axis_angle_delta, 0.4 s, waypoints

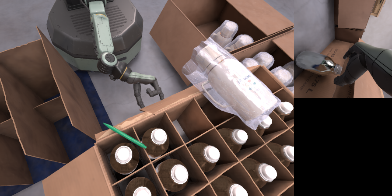R 657 38 218, 87 3 -50, -4 100 0, 56, tips 20 4 149, 20 106 150, 8 53 90, -14 48 80. Camera 895 -181 856, -37 28 -88, 46 88 9

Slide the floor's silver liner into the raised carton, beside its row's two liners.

position: 3.4 0.3 -2.4; rotation: -0.04 1.00 0.07 0.1; gripper: 3.3; thumb: 0.0 1.6 0.0; index: 0.0 -1.8 0.0; middle: 0.0 0.0 0.0; ring: 0.0 0.0 0.0
